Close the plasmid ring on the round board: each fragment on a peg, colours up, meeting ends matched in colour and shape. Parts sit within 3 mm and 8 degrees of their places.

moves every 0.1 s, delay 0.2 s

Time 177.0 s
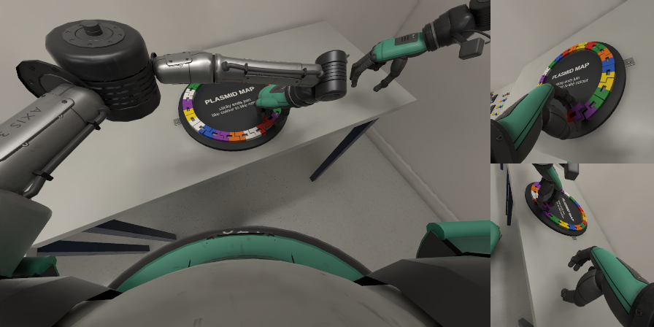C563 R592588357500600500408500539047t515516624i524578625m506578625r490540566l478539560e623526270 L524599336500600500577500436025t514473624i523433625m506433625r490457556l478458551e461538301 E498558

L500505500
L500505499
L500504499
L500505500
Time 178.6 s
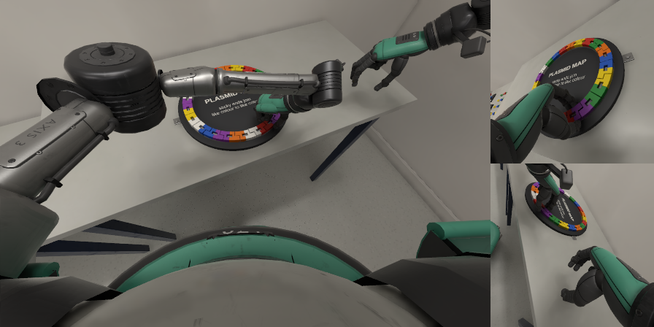C563 R592587357500600500408500539047t515516624i524578625m506578625r490540566l478539560e623526269 L524603336500600500577500436025t514473624i523434625m506433625r490457556l478458551e461542300 E498558

Lt500497500i500502500m500502500
L500500499t500501500i500499500m500499500
Lt500501500i499498500m500499500
L500500500t500501500i500498500m500498500
Lt500502500i500498500m500498500
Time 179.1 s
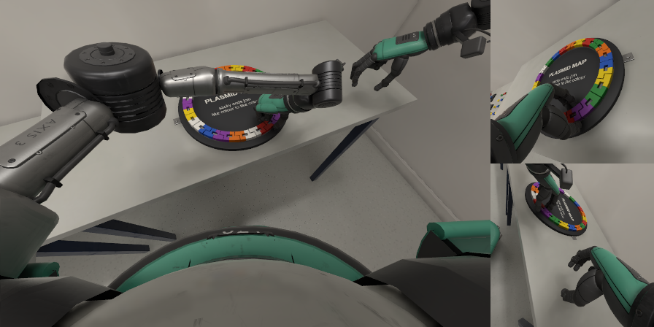C563 R592587357500600500408500539047t515516624i524578625m506578625r490540566l478539560e624526269 L524603336500600500577500436029t514476624i523432626m506432625r490457556l478458551e461542300 E498558

Li500498500m500497500
Lm500499500
Lt501501500i500499500m500499500r500500503l500502504
Lr500501504l500501503
Lt501504500i501496500m500496500r500502507l501502506
Lr500501504
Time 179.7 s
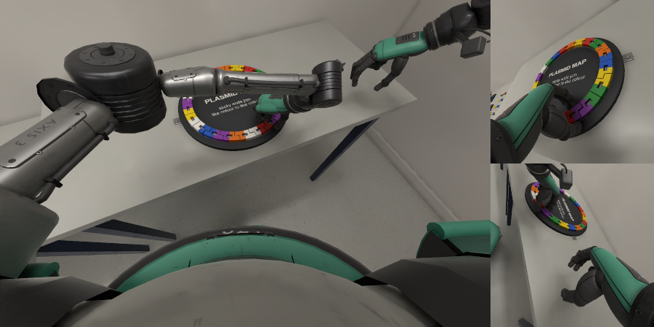C563 R592587357500600500408500539047t515516624i524578625m506578625r490540566l478539560e624526269 L524603336500600500577500436033t514477624i523429626m506429625r490457557l478459552e461542300 E498558

Lr500499504l500500503
Li500499500r500500502l500500502
Lr500500502l500500502
Ll501501502
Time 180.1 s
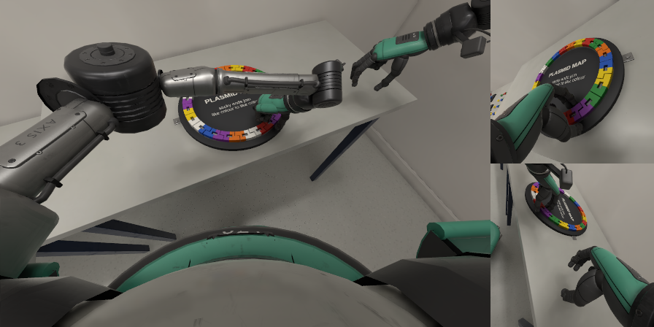C563 R592587357500600500408500539047t515516624i524578625m506578625r490540566l478539560e624526269 L524603336500600500577500436040t515481624i524426626m506426625r490459564l478460558e461542300 E498558

Lr500501501
Lr500501501
Lr500501501
L500496499t500503500i500496500m500496500
L500486499r500500501
L496476500i500497500m500497500
L485472499
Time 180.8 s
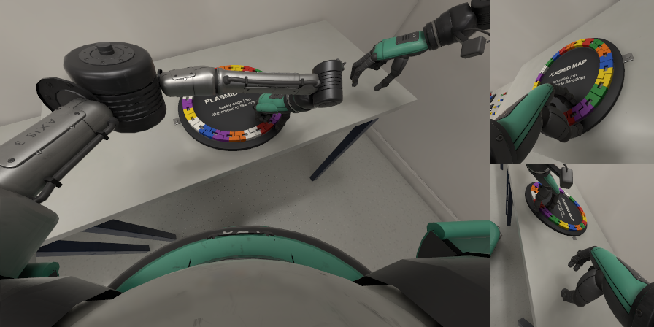C563 R592587357500600500408500539047t515516624i524578625m506578625r490540566l478539560e623526269 L524600336500600500577500436045t515483624i524423626m506423625r490460566l479461559e461541300 E498558

L471476498499500500500e469478506
L452484496e454464506
L438490495e443457502
L430493494e438460495
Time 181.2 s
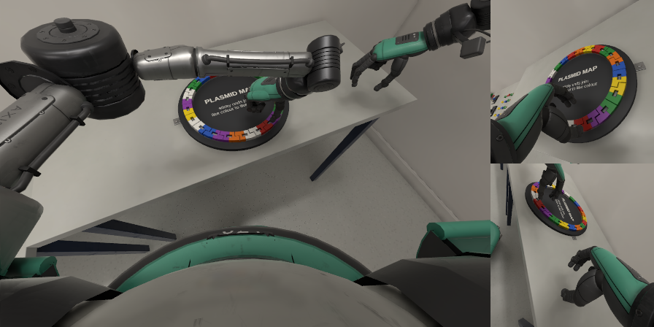C563 R592588357500600500408500539047t515516624i524578625m506578625r490540566l478539560e623526269 L513591335500600501577500436047t515484624i524422626m506422625r490460566l479461559e449533302 E498558

L429491493e436469487
L429487493e434477479
L430485493e434484472
L430484493e438488466
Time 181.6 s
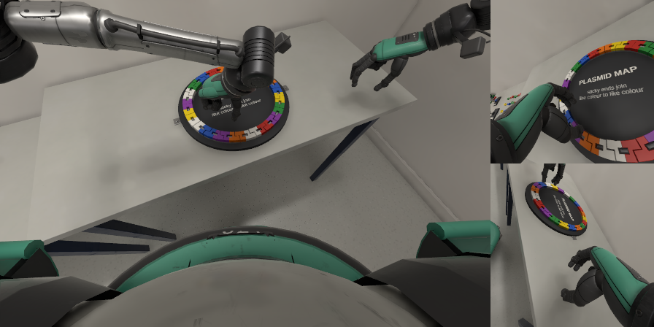C563 R592588357500600500408500539047t515516624i524578625m506578625r490540566l478539560e623526269 L484587333500600501576500436047t515484624i524422626m506422625r490460566l479461559e423520298 E498558

L431484494
L434485494499500500500
L442486495
L458490496
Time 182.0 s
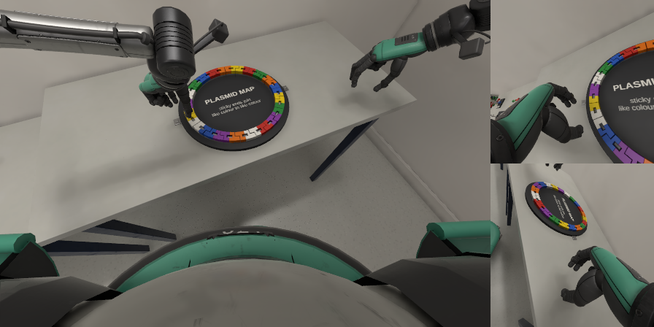C563 R592588357500600500408500539047t515516624i524578625m506578625r490540566l478539560e623526269 L456581331500600500576500435047t515484624i524422626m506422625r490460566l479461559e398516281 E498558

L475494498
L489497499
L497499500
hold
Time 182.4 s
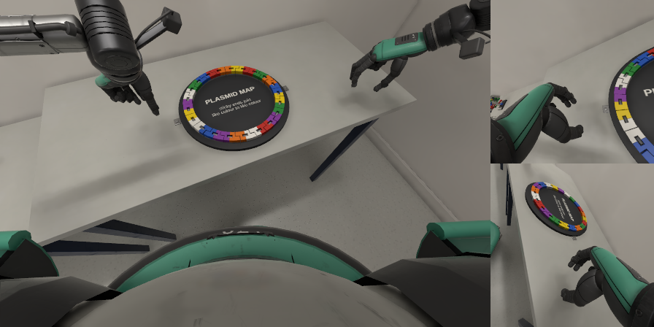C563 R592588357500600500408500539047t515516624i524578625m506578625r490540566l478539560e624526270 L444578330500600500576500435047t515484624i524422626m506422625r490460566l479461559e389517271 E498558

hold
hold
hold
hold
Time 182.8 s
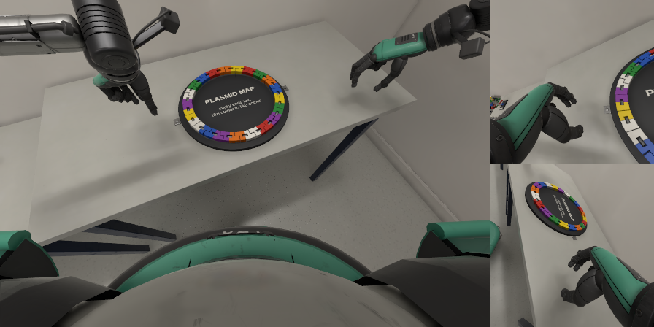C563 R592588357500600500408500539047t515516624i524578625m506578625r490540566l478539560e623526270 L443578330500600500576500435047t515484624i524422626m506422625r490460566l479461559e389517271 E498558

hold
hold
hold
hold
